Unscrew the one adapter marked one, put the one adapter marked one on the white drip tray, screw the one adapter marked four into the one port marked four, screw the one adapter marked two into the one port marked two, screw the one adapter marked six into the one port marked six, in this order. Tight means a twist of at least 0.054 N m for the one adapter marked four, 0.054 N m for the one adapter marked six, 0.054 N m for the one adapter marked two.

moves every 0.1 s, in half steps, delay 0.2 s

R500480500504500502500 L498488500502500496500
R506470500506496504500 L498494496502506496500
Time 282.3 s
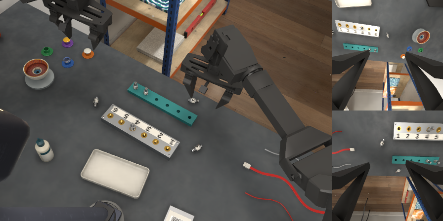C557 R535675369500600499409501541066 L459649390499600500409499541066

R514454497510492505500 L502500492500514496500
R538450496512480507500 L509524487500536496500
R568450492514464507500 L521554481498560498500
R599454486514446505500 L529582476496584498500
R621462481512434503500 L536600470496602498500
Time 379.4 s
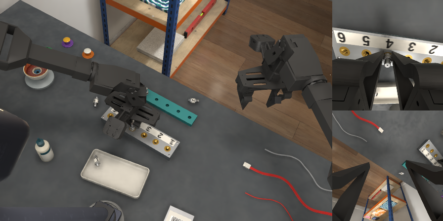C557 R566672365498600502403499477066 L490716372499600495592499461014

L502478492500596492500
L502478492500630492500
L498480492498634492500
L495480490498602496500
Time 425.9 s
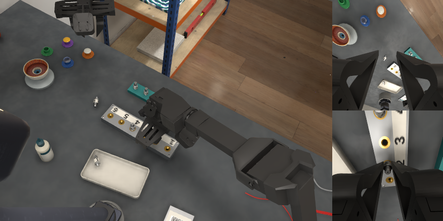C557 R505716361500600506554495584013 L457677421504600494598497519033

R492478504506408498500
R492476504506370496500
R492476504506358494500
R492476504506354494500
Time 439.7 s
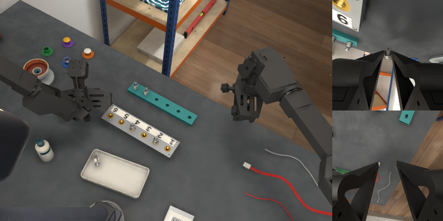C557 R556680363504600504510496599033 L457712399505570571401515492015

L515464483480480525500
L519472477464472536500
L522484471449470545500
L528488466433470546500
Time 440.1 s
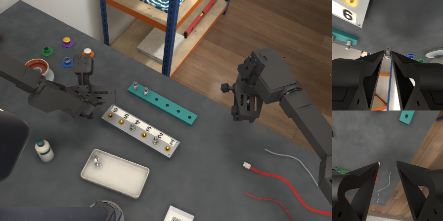C557 R556680363504600504510496599033 L458708398495574567401505487015

L532488464416474543500
L538486464404478534500
L542484465393484521500
L546480469386488505500
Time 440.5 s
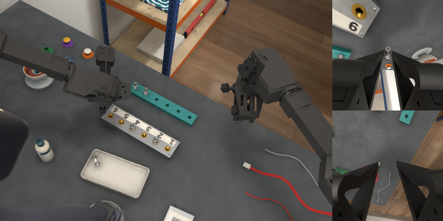C557 R556680363504600504510496599033 L461707392465587535407472478015

L548480473385494489500
L549480475386496473500
L545484477393498458500
L539488482403498448500
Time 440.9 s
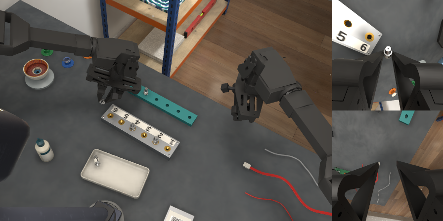C557 R556679363504600504510496599033 L467706386460589479409458496015

L533494490421496447500
L526504494439494452500
L520516499458492463500
L514522499472492472500
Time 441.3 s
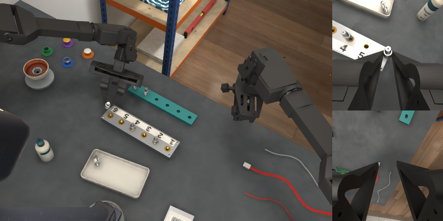C557 R556679363503600504510496599033 L472705383480575436402485513015

L510520499483494481500
L504514500489496487500
hold
L502500500
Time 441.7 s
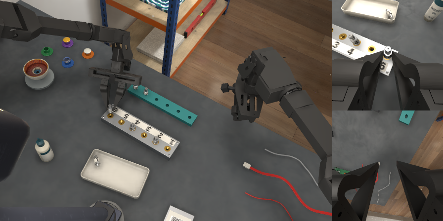C557 R556679363503600504510496599033 L474709383492566425401501511015

hold
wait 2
L502498500
L502500498
L502502496
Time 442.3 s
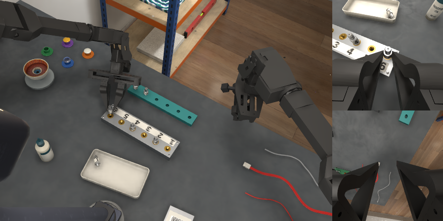C557 R556679363503600504510496599033 L474710383494565424401503510015

L502502494
L502504492
L502506492
L502508492
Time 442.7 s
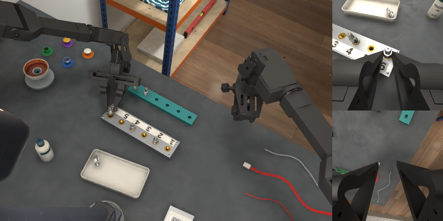C557 R556679363503600504510496599033 L474710383494565424401503510015

L502508494
hold
L502502494
L502500496
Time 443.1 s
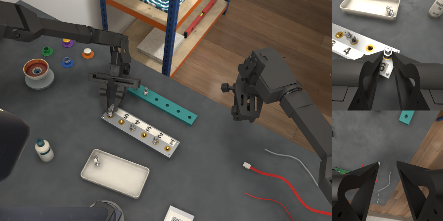C557 R556679363503600504510496599033 L474712382494565424401503510015

hold
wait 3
L502498498500500498510
L502496500502498498514
L504486502508494496500
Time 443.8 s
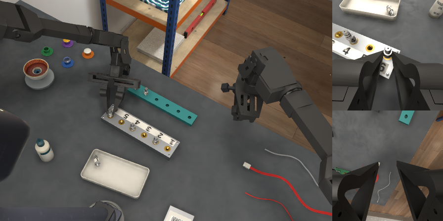C557 R556679363503600504510496599033 L474712382494565424401503510015

L506476502518486495500
L506472500534470496500
R500470500508498504500 L508468498552456499500
L506470498564444504500
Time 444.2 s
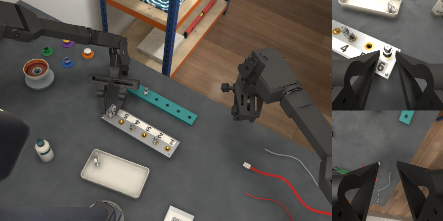C557 R556679363503600504510496599033 L474714382496566425400502507029

L502472498571438510500
L498476498569438514500
L498476496565440516500
L500474496561446518500
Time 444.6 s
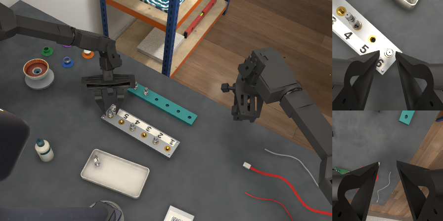C557 R556679363503600504510496599033 L474714382509587451403496475029

L504472498555452519500
L502480498543464517500
L502488498531476514500
L506488500520486507500
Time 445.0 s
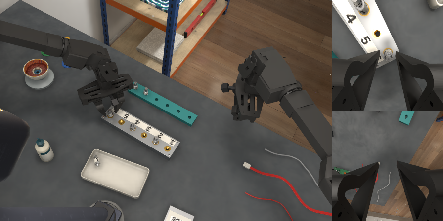C557 R556679363503600504510496599033 L473714382506598480415494448029

hold
hold
hold
hold
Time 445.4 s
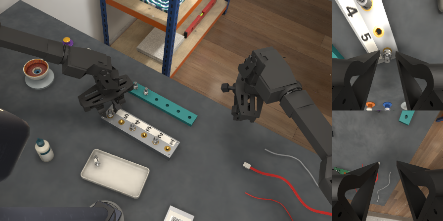C557 R556679363503600504510496599033 L472714381499600493422495437029

L510492499500502498494
L510492497
R500470500 L512492497
L512492495
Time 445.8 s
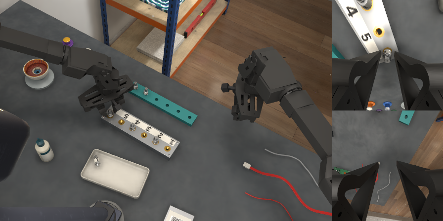C557 R556679363503600504510496599033 L472714382499600494422496437023

hold
hold
hold
L510492499500500498488
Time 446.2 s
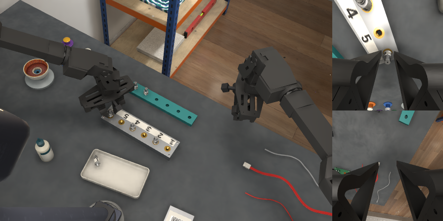C557 R556679363503600504510495599033 L472714381499600494422495438023

hold
R500470500508500504500
hold
L508492500500500496494
hold
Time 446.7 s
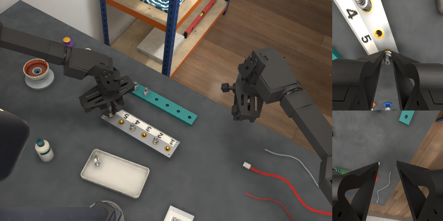C557 R556679363503600504510495599033 L472714381499600494422495438014

L508492500500508496500
L508492500500546494504
L508492502499590490500
L508492502499624488500
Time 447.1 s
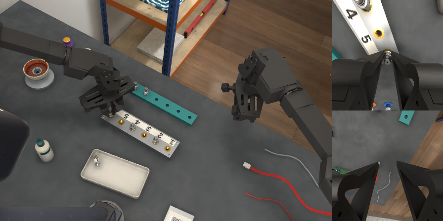C557 R556679363503600504510495599033 L472714381499600494421495439014

L508494502499640486500
L508494502499644486500
L508494502499646486500
L510494503499644486500
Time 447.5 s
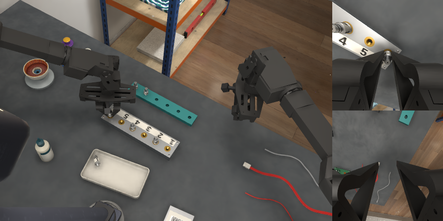C557 R556679363503600504510495599033 L472714381498600493400498502014

L510492501499646486500
L510492501499644486500
L510492501497644486500
L510490501497644486500
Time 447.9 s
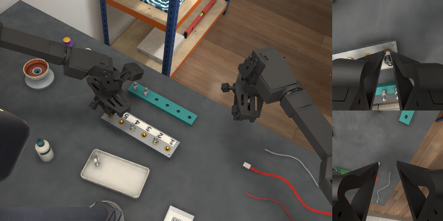C557 R556679363503600504510495599033 L472714381498600493433504574014

L510490503497646486500
L510490501499646486500
L510488501499646486500
L510488501499646486500
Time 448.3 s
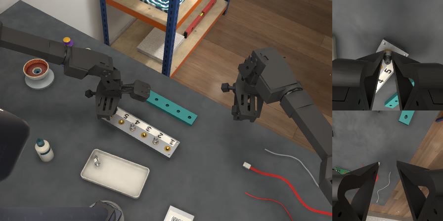C557 R556679363503600504510495599033 L472714381498600493509507599014

L510490501499646486500
L510490501499646486500
L510490501499646486500
L510490501499646486500
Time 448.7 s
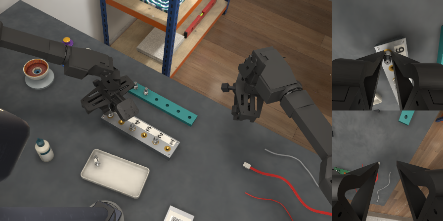C557 R556679363503600504510495599033 L472714381498600493572506569014

L510488501499646486500
L510488501499646488500
L508488502499646488500
L508488502499646488500
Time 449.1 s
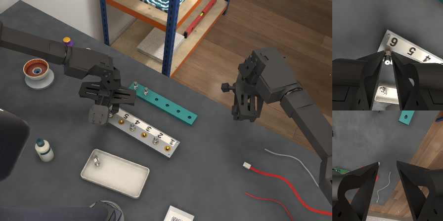C557 R556679363503600504510495599033 L472714381498600493599501484014

L508488502499638488500
L508488502499602490500
hold
hold
